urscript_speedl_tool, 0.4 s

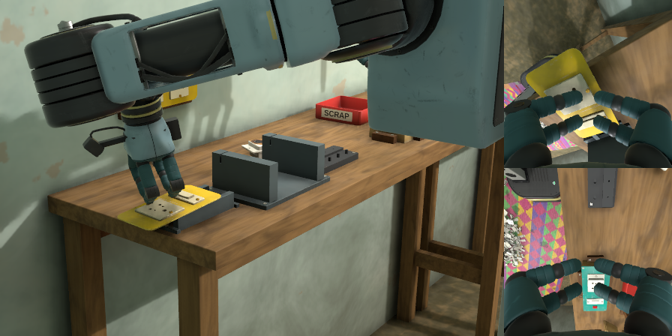R 265 290 1483, 0 100 0, -79 0 62, 14, tips 19 -15 109, 19 15 109, -19 15 109, -19 -15 110. L -136 401 1081, 14 98 10, -35 -4 93, 13, tips 19 15 109, 19 -14 109, -19 -15 109, -19 15 109. Base. Camera 434, 0 31 95, 100 0 0

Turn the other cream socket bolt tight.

speedl(in_tool([0.000, 0.000, 0.000, 0.00, 0.00, 0.00]), a=5) # right
rq_move(224) # right
set_thumb([0.000, 0.000, 0.000]) # right
set_index([0.000, 0.000, 0.000]) # right
set_middle([0.000, 0.000, 0.000]) # right
set_ring([0.000, 0.000, 0.000]) # right
speedl(in_tool([0.016, 0.035, -0.002, -0.23, 0.01, -2.02]), a=5) # left
rq_move(226) # left
set_thumb([0.000, 0.000, 0.000]) # left
set_index([0.000, 0.000, 0.000]) # left
set_middle([0.000, 0.000, 0.000]) # left
set_ring([0.000, 0.000, 0.000]) # left
set_base([0.000, 0.000, 0.000])
